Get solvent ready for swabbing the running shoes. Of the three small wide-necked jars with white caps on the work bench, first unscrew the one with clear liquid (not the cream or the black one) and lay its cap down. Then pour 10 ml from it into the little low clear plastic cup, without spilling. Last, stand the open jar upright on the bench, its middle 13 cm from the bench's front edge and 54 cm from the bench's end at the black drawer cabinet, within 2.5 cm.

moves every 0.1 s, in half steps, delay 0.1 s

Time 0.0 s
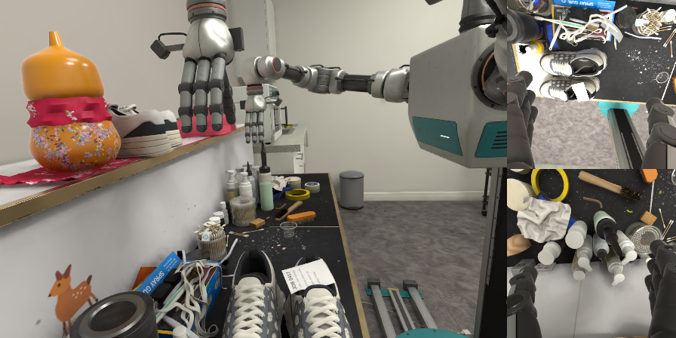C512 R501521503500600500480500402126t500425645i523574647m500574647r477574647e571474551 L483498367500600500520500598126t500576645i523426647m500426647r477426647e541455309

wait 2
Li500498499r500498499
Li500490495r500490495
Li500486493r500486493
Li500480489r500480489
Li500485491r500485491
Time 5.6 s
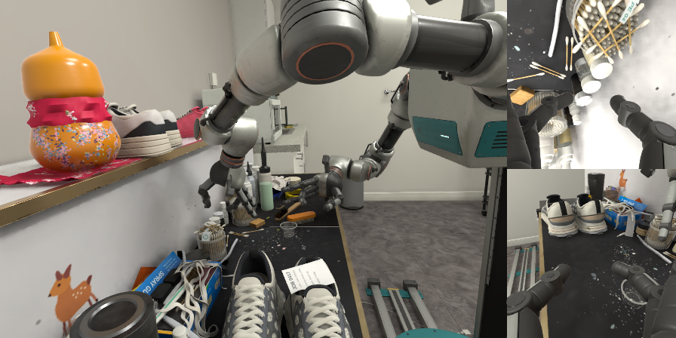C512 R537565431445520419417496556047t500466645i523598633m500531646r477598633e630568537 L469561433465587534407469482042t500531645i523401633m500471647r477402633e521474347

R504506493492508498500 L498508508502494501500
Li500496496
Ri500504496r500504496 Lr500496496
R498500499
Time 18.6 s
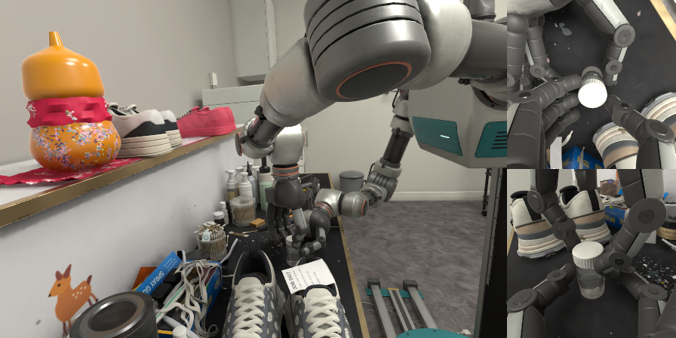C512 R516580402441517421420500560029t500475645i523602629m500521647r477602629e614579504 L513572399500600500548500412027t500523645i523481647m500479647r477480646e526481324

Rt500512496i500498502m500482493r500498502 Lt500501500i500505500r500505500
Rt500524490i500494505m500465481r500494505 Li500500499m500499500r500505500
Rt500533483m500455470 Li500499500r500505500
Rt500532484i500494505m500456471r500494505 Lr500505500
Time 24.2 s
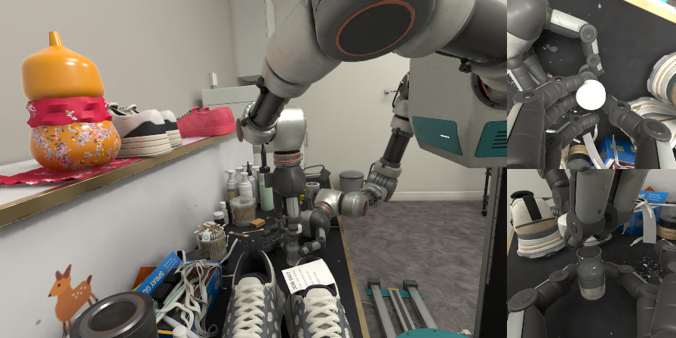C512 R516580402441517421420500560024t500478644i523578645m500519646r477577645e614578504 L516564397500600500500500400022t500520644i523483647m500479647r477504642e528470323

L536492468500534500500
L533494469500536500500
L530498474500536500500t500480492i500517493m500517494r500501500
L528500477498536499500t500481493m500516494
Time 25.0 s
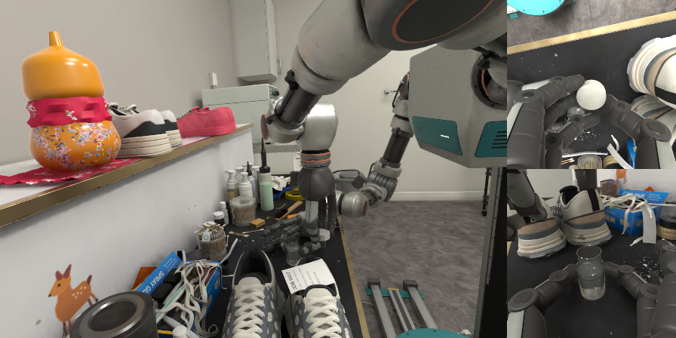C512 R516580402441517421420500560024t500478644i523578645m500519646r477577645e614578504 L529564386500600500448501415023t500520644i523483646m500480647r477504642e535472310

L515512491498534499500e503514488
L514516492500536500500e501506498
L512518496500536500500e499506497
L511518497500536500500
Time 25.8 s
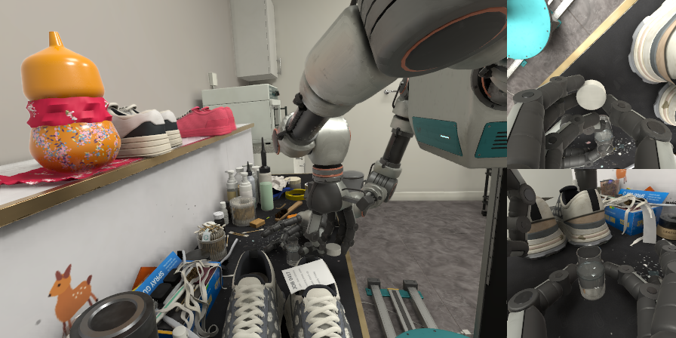C512 R516580402441517421420500560024t500478644i523578645m500519646r477577645e614579504 L533572385500600500411500454023t500520644i523483646m500480647r477504642e534477310

L502528508500536500500
L499530509500536500500e486510522
L498532511500534500500e485510524
L498530511502530501500
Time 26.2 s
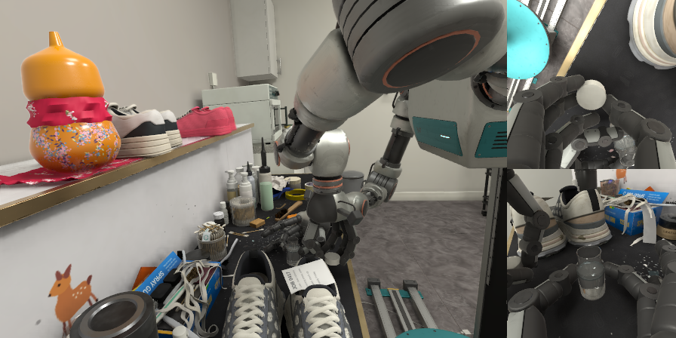C512 R516580401441517421420500560024t500478644i523578645m500519646r477577645e614579504 L533578387501600500402500480023t500520644i523483646m500480647r477504642e531480315

L498530508502520501500
L500528504500512500500e494524506
L501520503e498526499
L500512500e502524492
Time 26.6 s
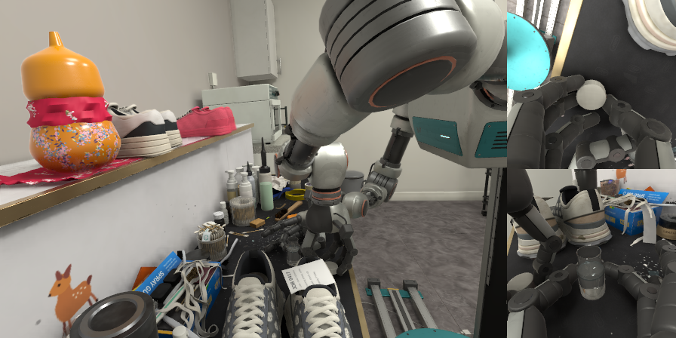C512 R516580402441517421420500560024t500478644i523578645m500519646r477577645e614579504 L533584388500600500400500491023t500520644i523483646m500480647r477504642e529485316

hold
Lt500480491i500517493m500516494
Lt500477490i500518493m500518494r500502499
Lt500474488i500520492m500520493r500503498
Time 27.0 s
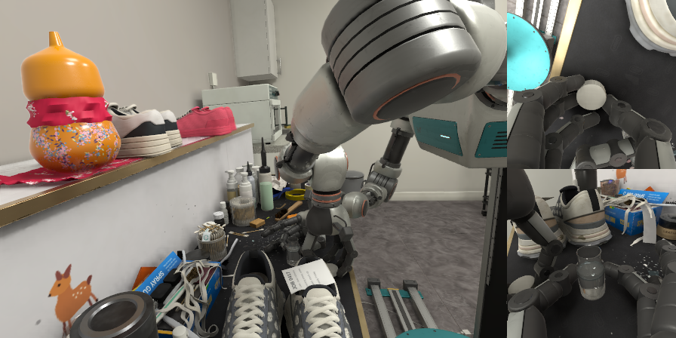C512 R516580402441517421420500560024t500478644i523578645m500519646r477577645e614579504 L533585388500600500400500491022t500520644i523483646m500480646r477505642e530486316

Lt500476489i500516494m500520492r500503498
Lt500486496i500503500m500511498r500488506
Lt500507505i500479506m500487504r500456513
Lt500537506i500439498m500467504r500418505
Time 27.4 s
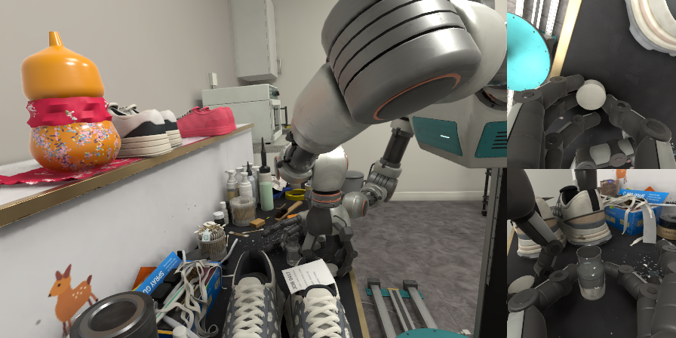C512 R516580402441517421420500560024t500478644i523578645m500519646r477577645e614579504 L533584388500600500400500491024t500521645i523481647m500479647r477494647e530486316

Lt500548503i500424488m500451501r500407485
Lt500545498i500434485m500461498
Lt500529494i500468486m500474495r500441478
Lt500523493i500487491
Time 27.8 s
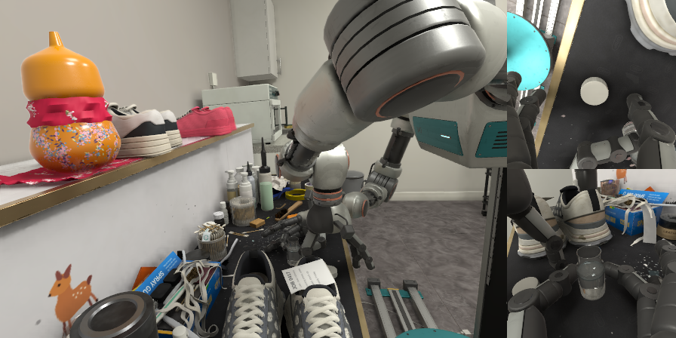C512 R517579402441517421420500560024t500478644i523578645m500519646r477577645e614579504 L534584389500600500400500491107t500556651i523409638m500432649r477406636e530486316

Lt500524491i500489492r500492493
Lt500518493i500491493m500499499
R500496500 L497500501t500498496m500506499
R502488501 L500492500503500499500t500489499m500511500
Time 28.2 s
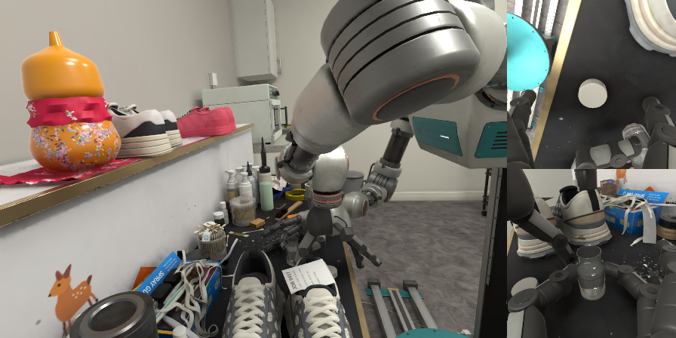C512 R516579402441517421420500560024t500478644i523578645m500519646r477577645e614579504 L533585388500600500400500491126t500573645i523398630m500429647r477402633e530486316

R501476503500498500500 L500484500504500500500t500487500m500511500
R500464507500496500500 L500476500506498501500t500490500m500511500
R502458515500494500500 L498470503508498502500t500493500m500511500
R504456524500494500500 L498470508511498502500t500494500m500511500
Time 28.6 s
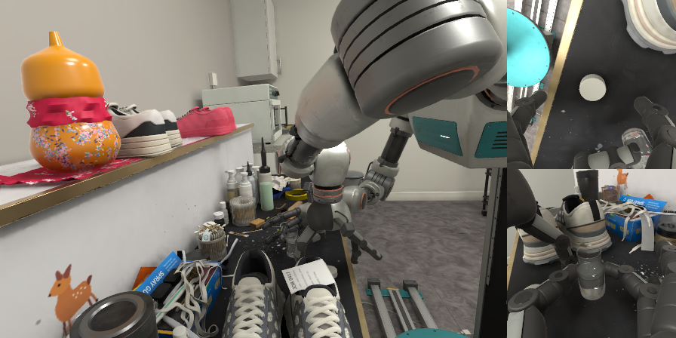C512 R517572403443517419418500558024t500478644i523578645m500519646r477577645e611577508 L533580389499600505401499490098t500559645i523397629m500443647r477402633e532484312

R505464538500490500500 L496474518515498502500t500495500m500511500
R505474553500488500500 L488480530520496503500t500494500m500511500
R507482565500486500500 L485488540521496504500t500493500m500511500
R509490573500482500500e461420621 L485492547521496504500t500492500m500511500e499506502
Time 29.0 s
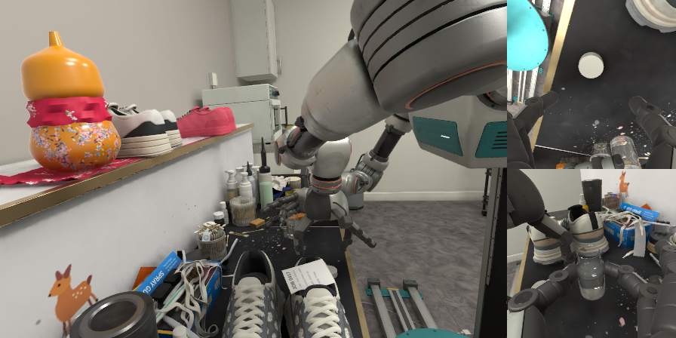C512 R518566414450518415414500551024t500478644i523578645m500519646r477577645e605569525 L531575395496598518401499487079t500553645i523397629m500456647r477402633e534485309

R509492578500482500500e457400624 L484494549523496505500t500491500m500505500e498508503
R508494580498484499500 L483494551526496504500t500491500m500505500e498510503
R506494574500484500500 L485494547524496503500t500491500e498516503
R506492571500484500500e469420554 L486494546523496505500t500492500e498518503
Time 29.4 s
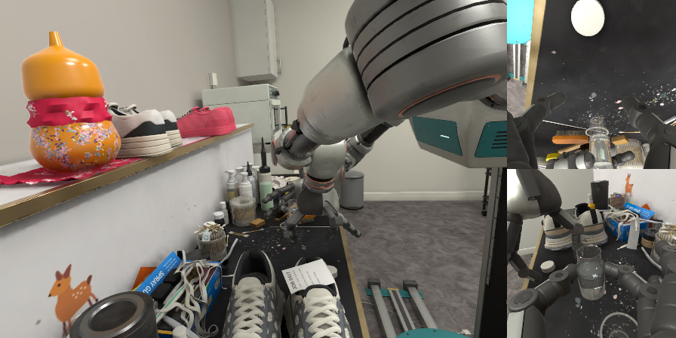C512 R521564430461517410408500540024t500478644i523578645m500519646r477577645e597546550 L527574407493594534401499484063t500544645i523397629m500463647r477402633e533487310

R502494569500486500500e437336569 L485496544523496505500t500498500m500508499
R513488567498482499500e419304563 L484496549523496505500t500488498i500503502m500523495r500498498
R509484573500488500500e466374552 L484500549526496504500t500499500i500500499m500501500r500495496
R507468570497492501500e523458540 L484502549526494504500t500498500i500499499m500493501
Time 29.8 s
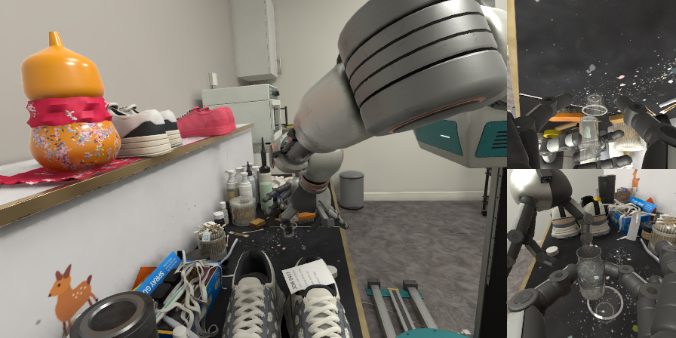C512 R521568440468520407405500532024t500478644i523578645m500519646r477577645e591529558 L524573417489586550402499481041t500536645i523400631m500477645r477403634e532491312

R504464547495494501500e556532516 L486500550525494506500
Re509500505 L488498551523496505500
R497502501500498500500e463444508 L483498546523496505500
Re412362502 L483502539521496504500
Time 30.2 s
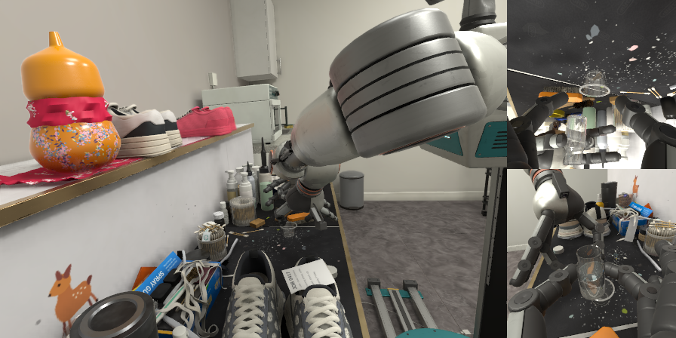C512 R522563446470517406405500530024t500478644i523578645m500519646r477577645e593526561 L520572429484576564403499477055t500537645i523397629m500465647r477398630e530497315

Re434396497 L489502529515498502500
Re440404498 L495500520510498504500
Re440404498 L497498512506498501500
Re441404497
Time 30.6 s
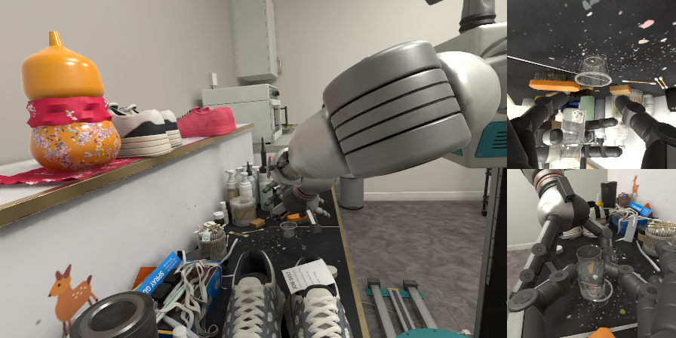C512 R522563446471517406404500530024t500478644i523578645m500519646r477577645e592525561 L519572434482570570403500475055t500537645i523397629m500464647r477398630e530500316

Re441404497
Re441404497
Re441404497
Re441404497
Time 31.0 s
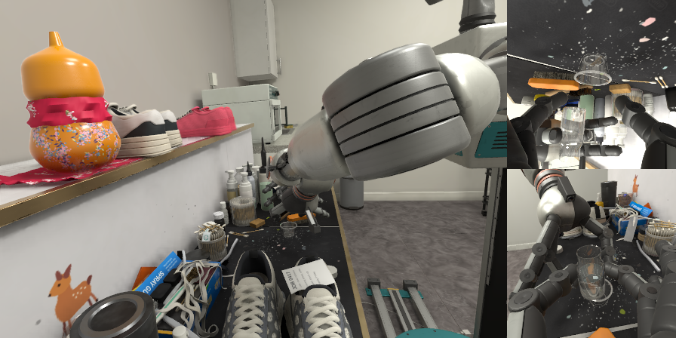C512 R522563446471517406404500529024t500478644i523578645m500519646r477577645e592525561 L518572434482569570403500475055t500537645i523397629m500464647r477398630e530500316

Re441404497
hold
hold
L500502500
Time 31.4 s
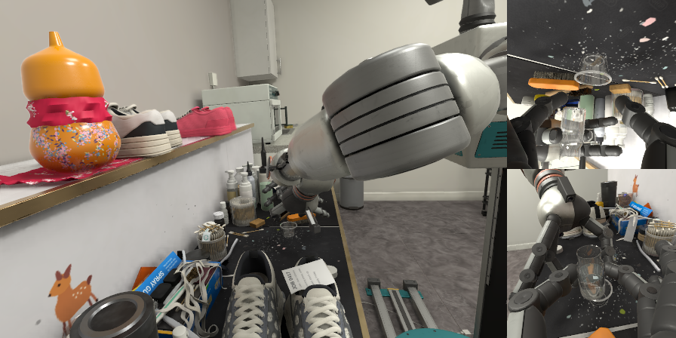C512 R522563446471517406404500529024t500478644i523578645m500519646r477577645e592525561 L518572434482569570403500475055t500537645i523397629m500464647r477398630e530500316

L501506503
L500514504
L499522506
L498528508
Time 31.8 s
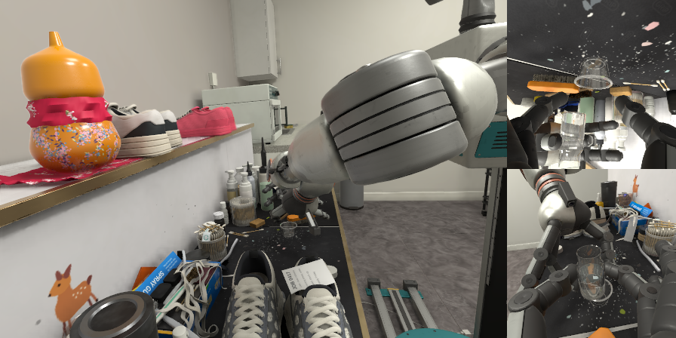C512 R522563446471517406404500529024t500478644i523578645m500519646r477577645e592525561 L518575435482569570403500475055t500537645i523397629m500464647r477398630e530503317

L498528508
L499526506
L497518505
L498512503
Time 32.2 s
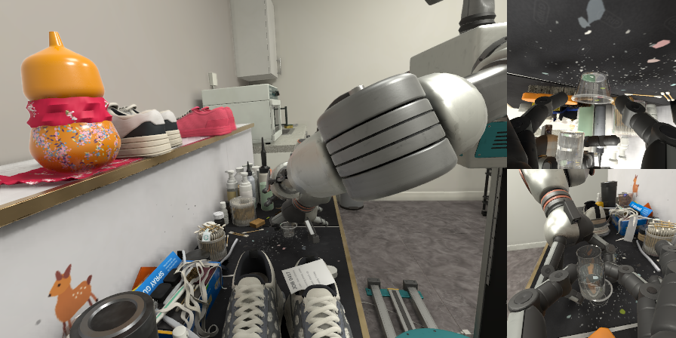C512 R522563446471517406404500529024t500478644i523578645m500519646r477577645e592525561 L518581436482569570403500475055t500537645i523397629m500464647r477398630e529507320

Le497496505
hold
hold
hold
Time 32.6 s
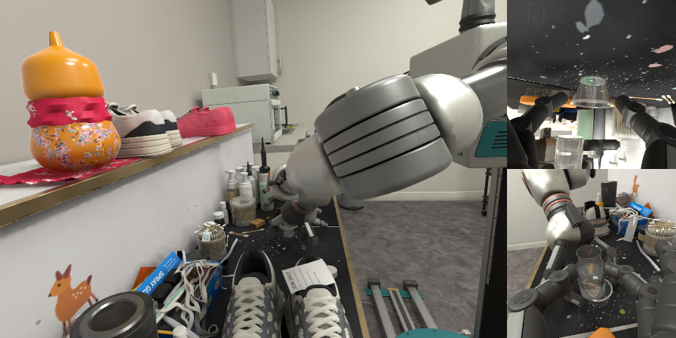C512 R522563446471517406404500529024t500478644i523578645m500519646r477577645e592525561 L518581437482569570403500475055t500537645i523397629m500464647r477398630e529506320

Lt500494500m500506500
Lt500489500m500511500
Lt500488500m500512500
Lt500496499i500502502m500505499r500500499
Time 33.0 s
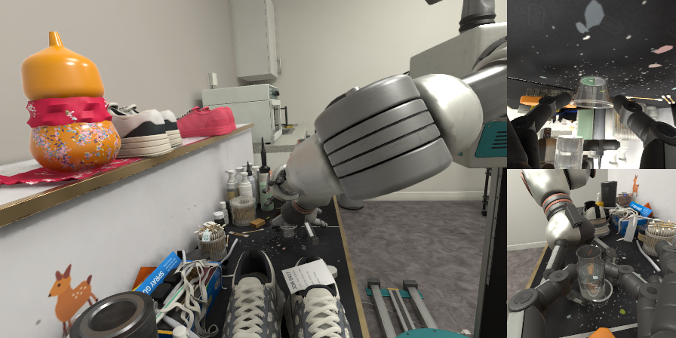C512 R522563446471517406404500529024t500478644i523578645m500519646r477577645e592525561 L518581436482569570403500475041t500531645i523397629m500471647r477398630e529506320

Lt500496499i500506505m500507498r500503502
Lt500494498m500510497r500505504
R500500500502500501500 L500498500i500506505m500509498r500504503
R499500502506500501500 L500494500i500506505r500501501
